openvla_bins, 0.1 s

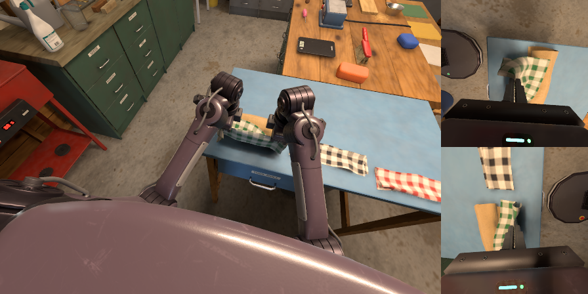R 190 -34 625, 5 36 93, -27 90 -33, 2. L 26 -73 651, 5 37 93, 27 -90 34, 2. Base. Camera 1517, 0 -52 -86

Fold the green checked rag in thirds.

126 134 128 128 128 128 0 127 134 128 127 127 128 0 128 128 128
